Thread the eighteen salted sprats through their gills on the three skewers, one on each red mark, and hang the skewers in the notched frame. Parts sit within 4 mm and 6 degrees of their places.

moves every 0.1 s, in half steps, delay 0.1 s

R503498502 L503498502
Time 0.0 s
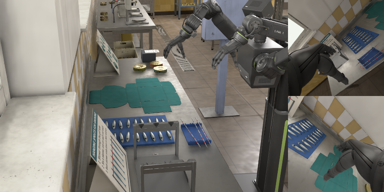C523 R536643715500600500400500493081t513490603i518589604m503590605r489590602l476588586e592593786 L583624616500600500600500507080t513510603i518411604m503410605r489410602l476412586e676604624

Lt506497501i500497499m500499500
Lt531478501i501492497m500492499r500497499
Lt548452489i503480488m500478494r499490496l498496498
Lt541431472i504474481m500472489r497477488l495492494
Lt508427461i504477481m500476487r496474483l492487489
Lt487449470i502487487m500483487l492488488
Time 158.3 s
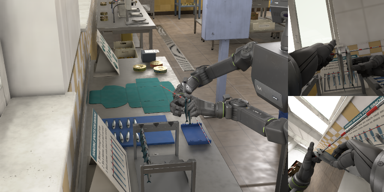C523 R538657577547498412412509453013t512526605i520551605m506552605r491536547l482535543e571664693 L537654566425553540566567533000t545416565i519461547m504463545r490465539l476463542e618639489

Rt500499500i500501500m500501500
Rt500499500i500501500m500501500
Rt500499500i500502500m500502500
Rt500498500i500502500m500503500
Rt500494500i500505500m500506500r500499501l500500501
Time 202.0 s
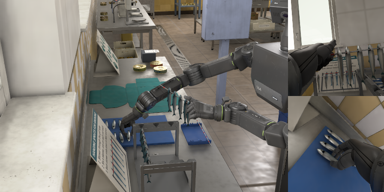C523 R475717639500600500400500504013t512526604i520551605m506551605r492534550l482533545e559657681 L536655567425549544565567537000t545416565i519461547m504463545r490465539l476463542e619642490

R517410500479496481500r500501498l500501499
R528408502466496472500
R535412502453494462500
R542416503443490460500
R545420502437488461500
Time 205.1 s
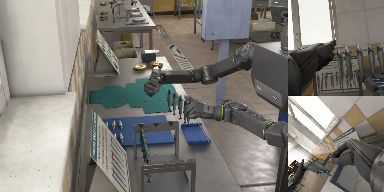C523 R510657630546502411411500454000t512535604i520544605m506545605r491533555l482533550e581665704 L536655567425549544565567537000t545416565i519461547m504463545r490465539l476463542e619642490

R529542508545512509500t500485500i500514500m500513500r500500501
R538556509557514513500t500490500
R542564510566516514500
R544568511570518515500
R545568509572518516500
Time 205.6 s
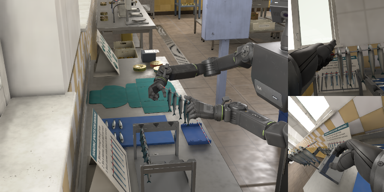C523 R515667631537531413407507463028t512519604i520560605m506560605r491533556l482533550e586657714 L536655567424549544565567537000t545416565i519461547m504463545r490465539l476463542e619642490

R545570509572518516500
R546568508571516518500
R546570508571516518500
R546570508571518518500
R541570507571520518500
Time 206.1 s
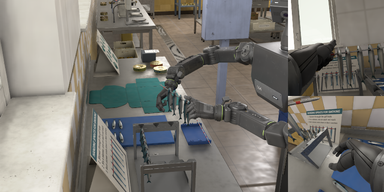C523 R523683633523573435403512479029t512519604i520560605m506560605r491533556l482533550e588643721 L536655567424549544565567537000t545416565i519461547m504463545r490465539l476463542e618642490

R540570506572520519500
R538570505572520519500
R538572505569520519500
R533568501560518515500
R528566498548514512500e471556451
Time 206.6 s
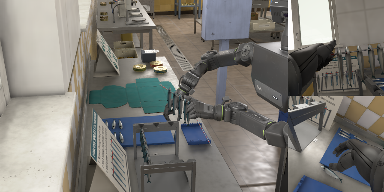C523 R531699636507597476400506496029t512519604i520560605m506560605r491533556l482533550e586652716 L536655567425549544565567537000t545416565i519461547m504463545r490465539l476463542e618642490

R522562500536510508500e460514463
R513554502523506506500e467498474
R509540504
R506524502506500502500
hold
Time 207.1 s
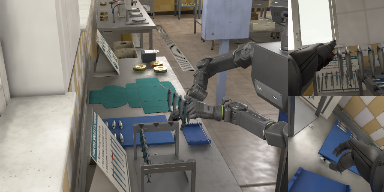C523 R534711637500600498400500504029t512519604i520560605m506560605r491533556l482533550e580657709 L536655567424549544565567537000t545416565i519461547m504463545r490465539l476463542e618642490

hold
hold
hold
R503504509500502500500t500501500i500499500
R505510518t501506499i500497499m500498500r500500499l500500499
R508518530501504498500t500502500i500498500r500501500l501500500
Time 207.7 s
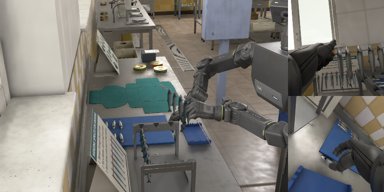C523 R535713637500600500400500504029t512519604i520560605m506560605r491533556l482533550e580657709 L536655567425549544565567537000t545416565i519461547m504463545r490465539l476463542e619642490

R510524534t500502500m500499500
R508524530t500506499i500497500m500498500r500500499l500500499
R507524522t500501500i500499500m500499500r500499500l500499500
R505522513t500498500l500499500
R504520505i500501500r500500501l500500501
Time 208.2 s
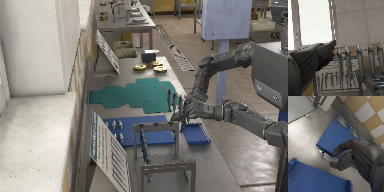C523 R536717643501600500400501506020t513525604i520556605m506558605r491534555l482533550e583656712 L536655567425549544565567537000t545416565i519461547m504463545r490465539l476463542e619642490

R502514501
R503510500
R506504499
R510502500
R513502499
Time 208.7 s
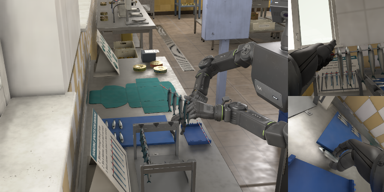C523 R536720643500600500400500506024t513521604i520557605m506558605r491533556l482533551e583657712 L536655567424549544565567537000t545416565i519461547m504463545r490465539l476463542e618642490

R514502500
R514502500
R512502501
R510502500
hold
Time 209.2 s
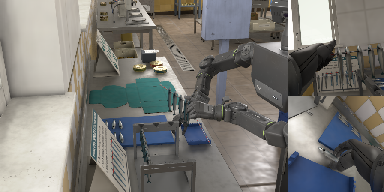C523 R538720643500600500400500506024t513521604i520558605m506558605r491533556l482533551e584657712 L536655567424549544565567537000t545416565i519461547m504463545r490465539l476463542e618642490

Ri500498500
hold
Ri500497500
hold
R503504500
R497504500500494500500i500497500
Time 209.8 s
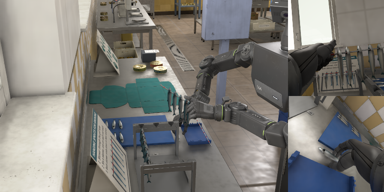C523 R538720643500600500400500506024t513521604i520558606m506558605r491533556l482533551e584657712 L536655567424549544565567537000t545416565i519461547m504463545r490465539l476463542e618642490

R494506501500490500500
R493510503500488500500i500499500
R496514502500488500500
R499516502i500503500
R502518501
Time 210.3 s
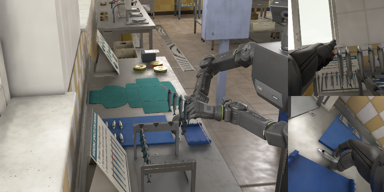C523 R537720643499600500400499500022t513521604i520553604m506557605r491533556l482533551e584656713 L537655567424549544565567537000t545416565i519461547m504463545r490465539l476463542e618642490

Ri500506502
hold
Ri501508503
Ri501509503
Ri502510503
Ri502511503
Ri502512503
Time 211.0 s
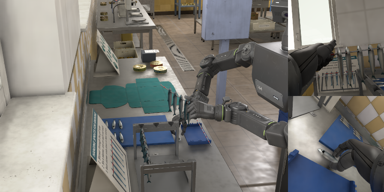C523 R537721643498600500400498498021t513521604i519552603m506557605r491533556l482533551e585656713 L537655567424549544565567537000t545416565i519461547m504463545r490465539l476463542e618642490

R503512502i502513503
R503506502i502513503
R504494501i500502501m500501501
R502486501i500501500
R502482501i500499500
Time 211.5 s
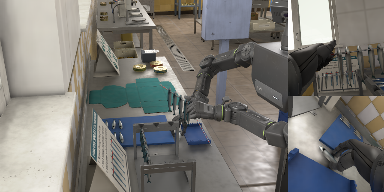C523 R537721643499600500400499498027t513521604i521563607m506558605r491533556l482533551e585656713 L536655567425549544565567537000t545416565i519461547m504463545r490465539l476463542e618642490

R502482501i500497499
Ri499496499
Ri499496499
hold
hold
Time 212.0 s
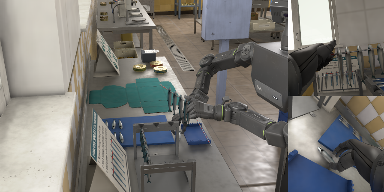C523 R537719644500600500400500498025t513521604i520559605m505558605r491533556l482533551e585655714 L536655567424549544565567537000t545416565i519461547m504463545r490465539l476463542e618642490

R502498497500508500500
R503500495500516500500
R506502495500522500500
R506504495500524500500
R505510496500518500500
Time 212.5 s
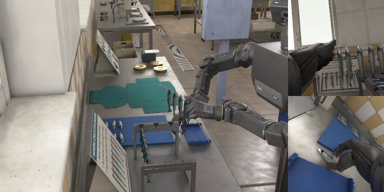C523 R537719643500600500400500506024t513521604i520558605m505558605r491533556l482533551e584656712 L536655567424549544565567537000t545416565i519461547m504463545r490465539l476463542e618642490

R504514498
R504514498
R503512500
R503508500
hold
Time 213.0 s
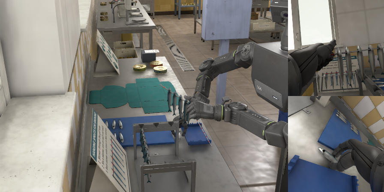C523 R538722642500600500401500513024t513521604i520558605m505558605r491533556l482533551e584660710 L536655567425549544565567537000t545416565i519461547m504463545r490465539l476463542e618642490

hold
hold
R502500501
R502502501500502500500
Re494496498
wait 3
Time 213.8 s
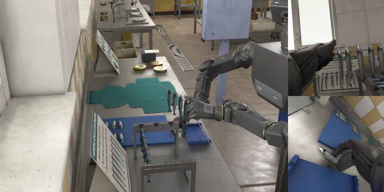C523 R538722642500600500401500513024t513521604i520557605m505557605r491533556l482533551e583659710 L536655567424549544565567537000t545416565i519461547m504463545r490465539l476463542e618642490

hold
Rt500501500i500498500m500498500
Rt500503500i500495500m500495500
hold
Rt500503500i500495500m500495500
Rt500503500i500494500m500495500
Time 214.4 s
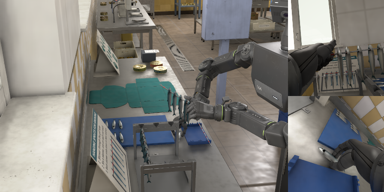C523 R537722643500600500401500514017t513524604i520554606m505553605r491533556l482533551e583659710 L536655567425549544565567537000t545416565i519461547m504463545r490465539l476463542e618642490

Rt500501501i500494500m500495500
Rt500499500m500500499
Rt500505499i499498499m500498499r500500499l500500499
Rt501511497i499497498m500497498r500500498l500500498
Rt501514496i499495498m499494498r500500497l501500498
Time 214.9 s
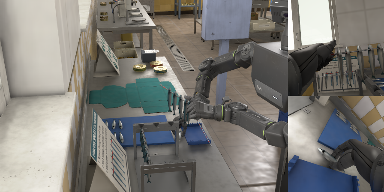C523 R537722643500600500401500514015t513523605i520552606m506551605r491533555l482533550e583659710 L536655567424549544565567537000t545416565i519461547m504463545r490465539l476463542e618642490

Ri499494498l501500498
Ri499493498m499493498r500500498l501501498
Rt501511497r500500498l501500498
Rm500494497r500500498l500500498
R503500500
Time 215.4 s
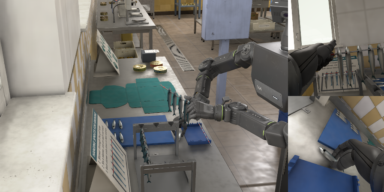C523 R538722643500600500401500514013t513525604i520551605m505550605r492533552l483533547e583659710 L536655567424549544565567537000t545416565i519461547m504463545r490465539l476463542e618642490

R503496500r500500498l500500498
R503490500
R500468500500500497500r500501498l500501498
R498442499499498494500e483466507
R488420496500496483500e465442505
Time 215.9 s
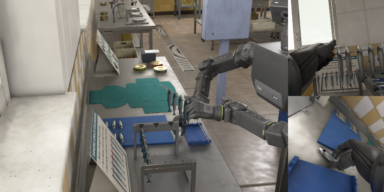C523 R537718642501600500401501514013t513525604i520551605m505550605r492534549l482534544e582657711 L536655567425549544565567537000t545416565i519461547m504463545r490465539l476463542e618642490

R478406497499494470500r500501499l500501499e453422501
R463404496493492454500e452420496
R455406495487490442500e455430491
R450410492473486437500
R448412491462484439500r500501499
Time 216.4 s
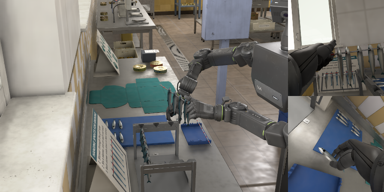C523 R532703642527596497404527509013t513525604i520551605m505550605r492535548l482535543e575646711 L536655567424549544565567537000t545416565i519461547m504463545r490465539l476463542e618642490

R450414492450484446500
R451416493443484453500
R453420494436488463500
R456426494430490471500
R459430496427494478500
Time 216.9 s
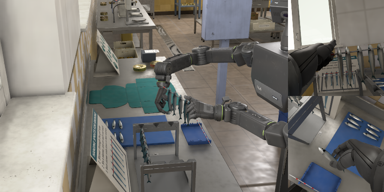C523 R523686640559575472419557483013t513525604i520551605m505550605r492536547l482535543e572641709 L536655567424549544565567537000t545416565i519461547m504463545r490465539l476463542e619642490

R461434497424496486500
R464436499422500492500
R467440499423504498500
R468442497424510503500
R470444498425514506500
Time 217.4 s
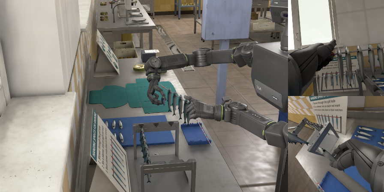C523 R515672638565547441424547454013t513525604i520551605m505550605r492536547l482535543e572644709 L536655567425549544565567537000t545416565i519461547m504463545r490465539l476463542e619642490

R472448498426518512500
R473450496428522513500
R479452492431524515500
R482456487438524515500e526564487
R494466477450522512500e525568481
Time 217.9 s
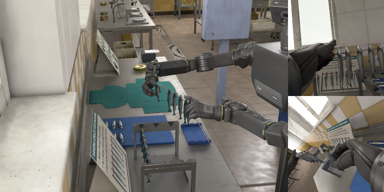C523 R509661636554516417416514448013t513525604i520551605m505550605r492536547l482535543e576651709 L536655567425549544565567537000t545416565i519461547m504463545r490465539l476463542e619642490

R507478466465516508500e524564480
R516488463479510505500t500512497e517550483
R518494467e510536485
R513496478
hold
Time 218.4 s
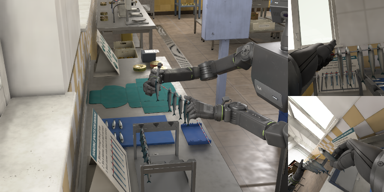C523 R509657630545502411411500455013t512525604i520551605m505550605r492536547l482535543e580662706 L536655567425549544565567537000t545416565i519461547m504463545r490465539l476463542e619642490

hold
hold
hold
R507500497
R509502494
R511502491
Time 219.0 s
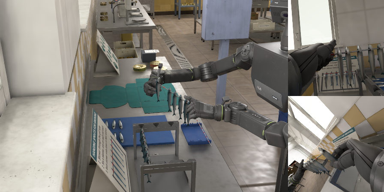C523 R510657629545502411411500455013t512525604i520551605m505550605r492536547l482535543e581663706 L536655567425549544565567537000t545416565i519461547m504463545r490465539l476463542e619642490

R511502488
R509502491
R507500493
R507500493
R509498487
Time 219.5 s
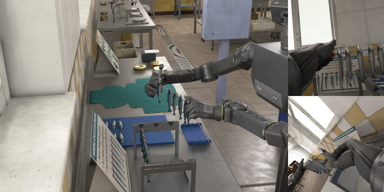C523 R511658628545502411411500455013t512525604i520551605m505550605r492536547l482535543e581663706 L536655567425549544565567537000t545416565i519461547m504463545r490465539l476463542e619642490

R518498474500500497500
R525500461502500494500
R533502450503500492500
R533504445503500492500
R528504453
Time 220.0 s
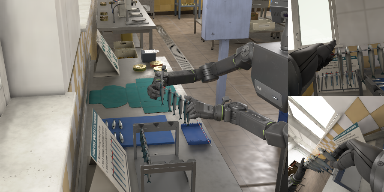C523 R515658621545501411411503455013t512525604i520551605m505550605r492536547l482535543e582664706 L536655567424549544565567537000t545416565i519461547m504463545r490465539l476463542e619642490

R520504468
R513502482i499495499
hold
hold
hold
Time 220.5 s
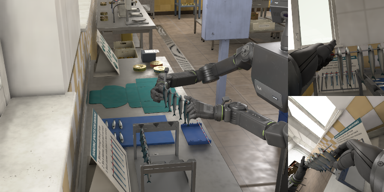C523 R518659616545501411411505455013t512525604i520551606m505550605r492536547l482535543e582665705 L536655567425549544565567537000t545416565i519461547m504463545r490465539l476463542e618642490

R503498500
hold
hold
R502498501
R500498503
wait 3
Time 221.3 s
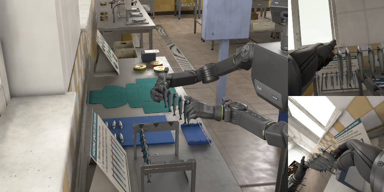C523 R518659616545501411411505455013t512525604i520551606m505550605r492536547l482535543e582665705 L536655567425549544565567537000t545416565i519461547m504463545r490465539l476463542e619642490

Rt501509497i500496498m500496498
Rt500503499i500499499m500499499
Rt500499500i500501500m500501500
Rt500499500i500501500m500501500
Rt500498500i500502500m500502500
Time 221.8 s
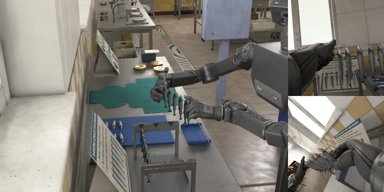C523 R518659616545501411411505455017t512523604i520552606m505551605r492536547l482535543e582665705 L536655567425549544565567537000t545416565i519461547m504463545r490465539l476463542e618642490

Rt500498500i500503500m500502500
Rt500495500i499507500m500506500r500499501l500500501
Ri500507500m500507500r500498503
Rt501498500r500499505l500498504
Rm500503500l500499503
Rr500500502l501499504
